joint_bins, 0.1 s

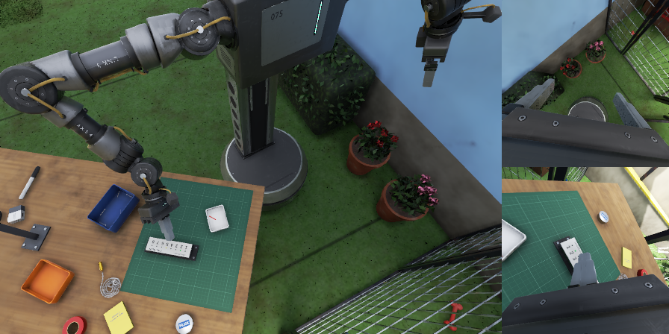R joints 44 98 -103 124 20 -35 33, 373 -572 104, 72 -19 -67, 40 -68 62, 0. L joints 147 18 -126 134 -71 28 -137, 404 267 384, 14 39 -91, 59 -77 -24, 110. Torso joints 742. Base. Camera 651 -423 883, -41 21 -89, 50 87 -3

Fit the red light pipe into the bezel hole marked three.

128 130 135 130 114 131 106 0 128 128 128 128 128 128 128 255 128 128 128 128
